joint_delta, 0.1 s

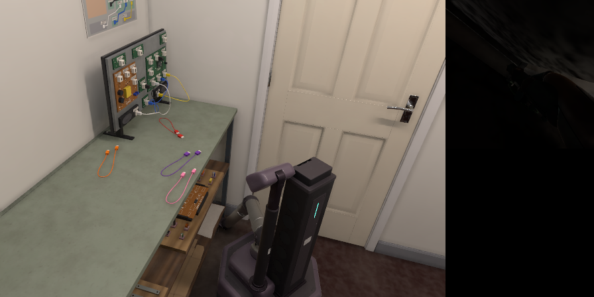R joints 31 103 21 55 -71 -58 12, 722 -46 -10, 67 33 -67, 59 30 75, 0, tips 68 89 87, 24 71 121, 5 79 129, -14 72 123, -31 55 103. Torso joints 12. Base. Camera -660 954 1667, 64 -55 -53, -62 -78 7

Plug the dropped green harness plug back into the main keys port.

R520491491533498484486500t500500500i500498500m500497500r500498500l500500500 B500500500
